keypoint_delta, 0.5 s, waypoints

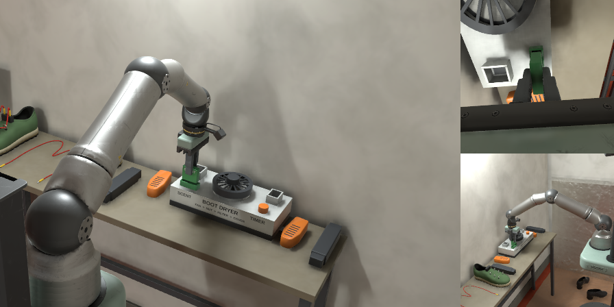R -33 844 1496, 0 100 0, -44 0 -90, 15. Base. Camera 975, 5 46 89, 100 -10 0

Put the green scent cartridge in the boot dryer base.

R499512501495499486508499511 B500501500
